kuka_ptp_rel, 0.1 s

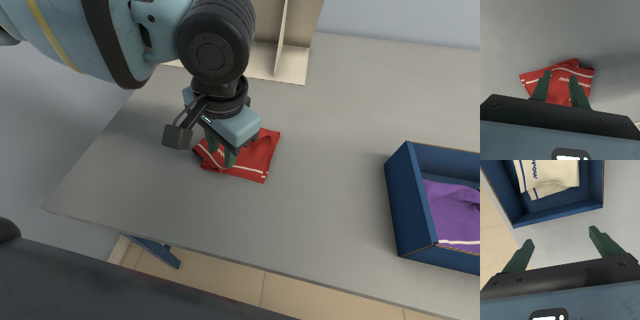R joints 137 83 -83 98 -86 107 -74, 450 -526 114, 1 0 -100, 100 1 1, 100. L joints 141 30 -98 116 99 -87 53, 450 106 47, 3 6 -100, 52 85 7, 34. Torso joints 255. Base. Head 14 55. Camera 229 17 364, 56 14 -82, 24 -97 0

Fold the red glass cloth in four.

L: PTP_REL {A1 -0.51, A2 0.48, A3 0.52, A4 0.10, A5 0.12, A6 0.08, A7 -3.95}
